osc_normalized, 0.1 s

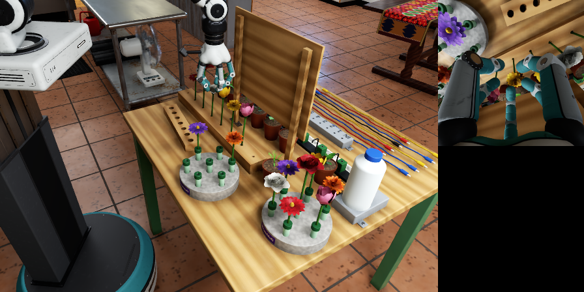R 576 178 1059, 0 0 -100, 71 70 0, 39, tips 0 -30 144, 25 -8 143, 15 21 143, -16 21 143, -26 -8 143. Base. Camera 669 -820 1578, -6 79 -61, 100 8 1

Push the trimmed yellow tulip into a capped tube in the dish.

[0.041, 0.128, 0.000, 0.000, -0.005, -0.020, 0.36, 0.000, -0.023, 0.006, 0.037, -0.011, 0.011, 0.021, 0.034, 0.010, -0.021, 0.027, 0.010, -0.030, -0.009, 0.012, 0.000, 0.000, 0.000]
